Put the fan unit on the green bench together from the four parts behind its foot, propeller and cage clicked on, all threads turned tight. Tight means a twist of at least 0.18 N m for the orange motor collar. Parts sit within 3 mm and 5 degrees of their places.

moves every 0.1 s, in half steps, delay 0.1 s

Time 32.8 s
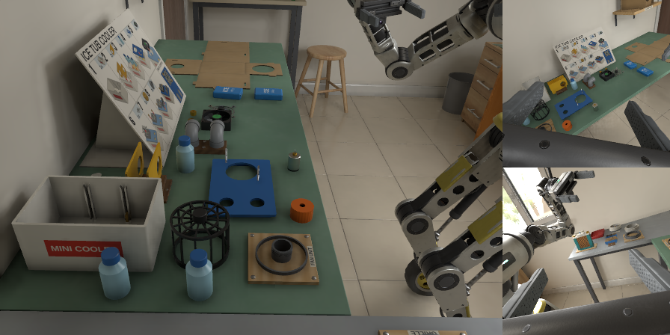C532 R591553505524507403404514477110e623603575 L598527424414529541550542576110e663571364

hold
R490508492
R478520480
R459538464504504500500
R443552449506508500500
R432562440511512500500
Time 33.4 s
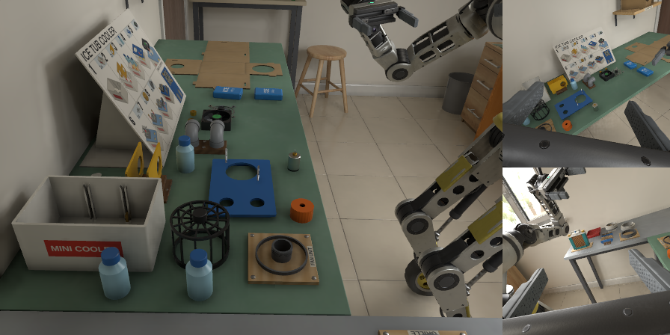C532 R583560497522509403403515480110e621603571 L598527424414529541550542576110e663571364

R427566436515518500500
R424568437519524501500
R425568439523528501480
R428564445523532501500
R432560449523534501460e487496473
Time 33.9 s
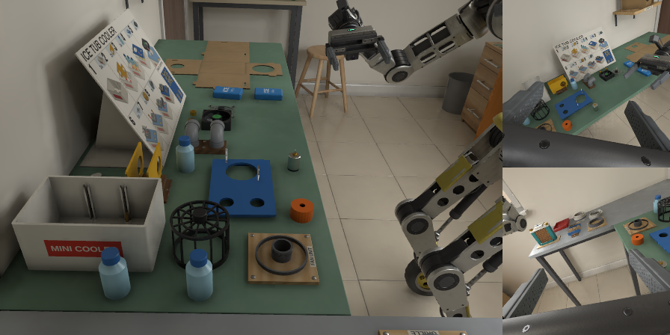C532 R563578481501526404401516503090e616602564 L598527424414529541550542576110e663571364

R437554453523532501500e486494471
R440550456523532501484e485490472
R441550459523534501500e485490472
R442550461523534503500e486490466
R440552461523534503500
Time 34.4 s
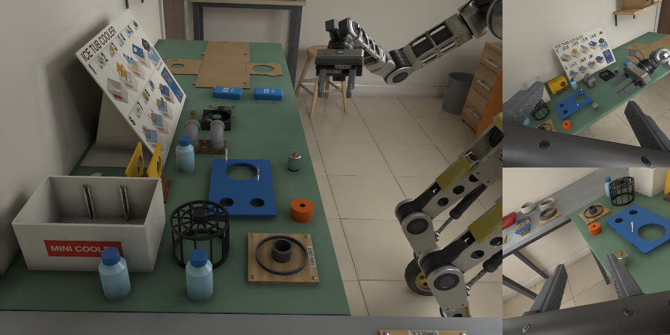C532 R547592469474546415407511534054e613599555 L598527424414529541550542576110e663571364

R441552459523536503500
R445552460521534502500
R450550464516528502500
R460542471512522503500
R472532478506514500500
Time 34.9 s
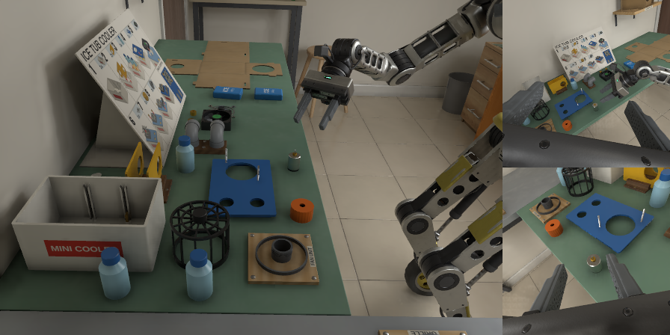C532 R534606459453558433419501558054e610596543 L598527424414529541550542576110e663571364

R486518488502506501500
hold
R500502500
hold
hold
R495510496
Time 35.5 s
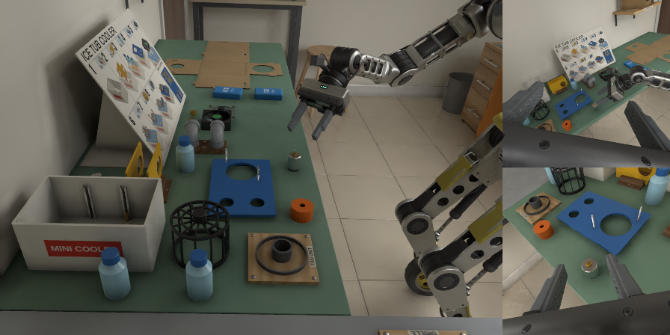C532 R532608458451558435420500560054e609596541 L598527424414529541550542576110e663571364

R490524487
R488534482502502501500
R486540481
R486538481
R487532484
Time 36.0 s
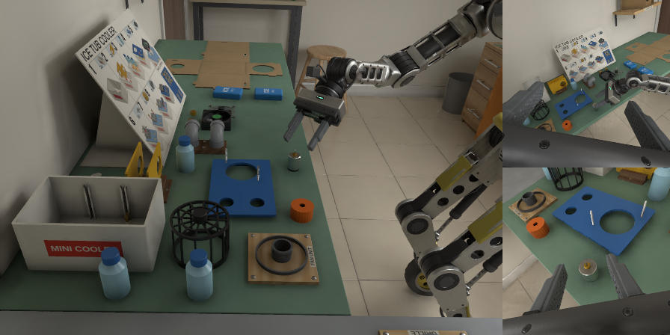C532 R529616454450559436421500561054e610595536 L598527424414529541550542576110e663571364

R492522488
R495514491
R498508495
hold
hold
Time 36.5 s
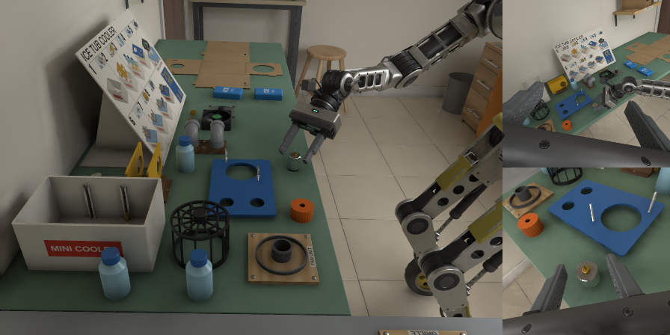C532 R527621451450559436421500561054e610594533 L598527424414529541550542576110e663571364

R499500502500500500460
R499500502500500500460
R500500500500500500464
R500500500
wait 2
R500478500
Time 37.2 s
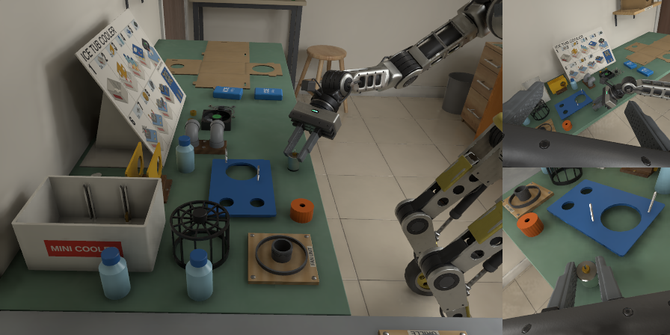C532 R527621452450559436421499561026e610594533 L598527424414529541550542576110e663571364

R502454501
R507424505
R516408509e488490513
R533402515
R545410523
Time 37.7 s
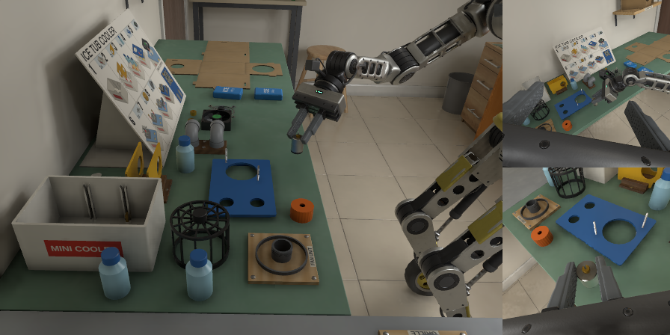C532 R530604453450559436421499561026e607592537 L598528424414529541550542576110e663571364

R546424525
R542438524
R531456515
R517470507
R506484502
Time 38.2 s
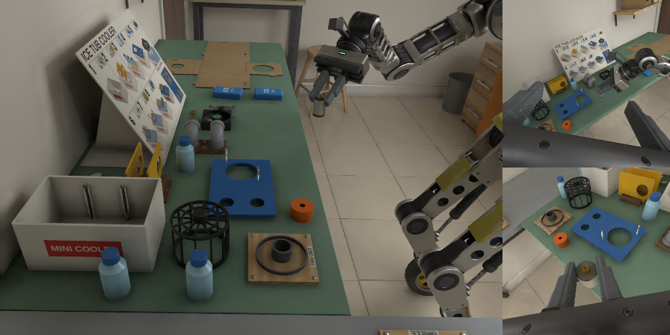C532 R540587458450559436421499561026e606591542 L598527424414529541550542576110e663571364

hold
hold
hold
R500496500 L500496500
R500484500e502484496 L500482500e500484500
R500466500e502466496 L500466500e500466500
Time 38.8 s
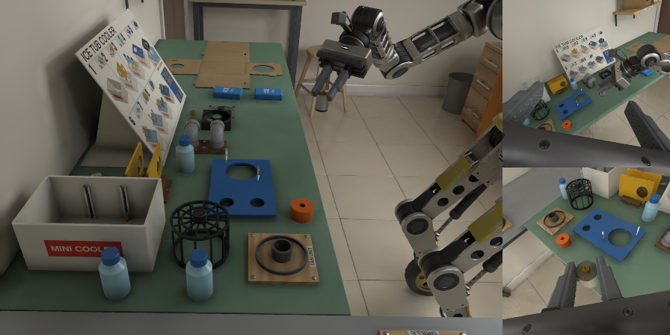C532 R540585459450559436421500561026e606590542 L598527424414529541550542576110e663569364

R502452501e499454497 L502452501e500452500
R502446501e496452498 L500448500e502446496
R500450500e496454498 L500452500e501450498
R501460498e500458500 L500460500e500460500
R500466500e503462499 L500464500e499466502
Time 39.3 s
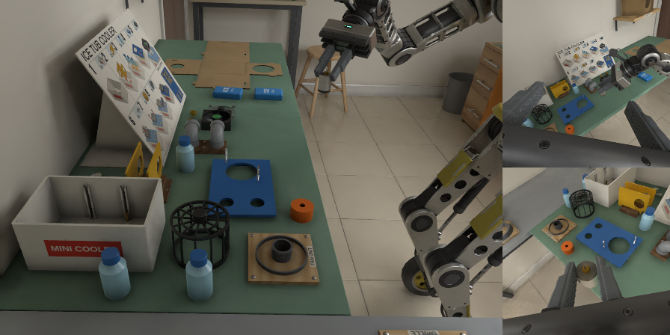C532 R540572459450559436421499561026e605577542 L598514424414529541550542576110e663556364

R500476500e504468500 L500474500e498478506
R500490500
hold
hold
hold
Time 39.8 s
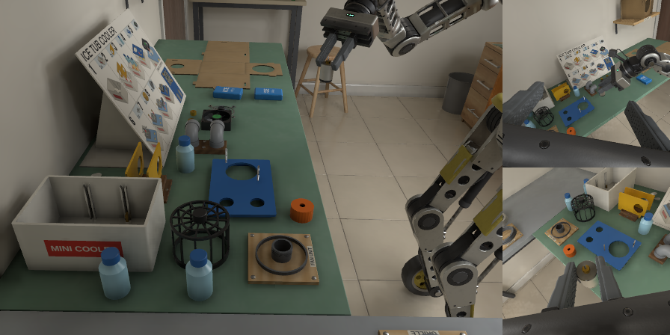C532 R540568459451559436421500561026e606574542 L598510424414529541550542576110e663553364

hold
B501500501
B506500507
B514500518
B523501530
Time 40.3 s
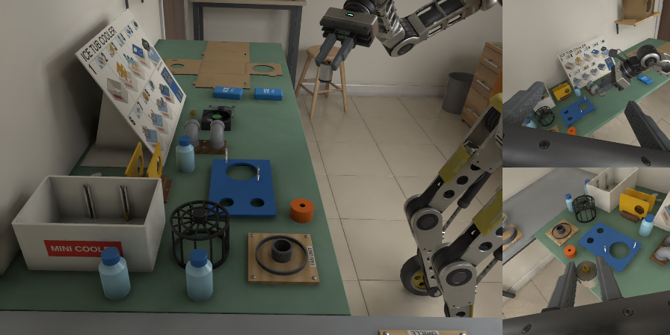C532 R539568455452559435419499559026e602574540 L597510423413529539548542577110e663553364

R499502497 B532501541
L499500497 B539502551
R499500497 B546502560
B551503567
B556504572
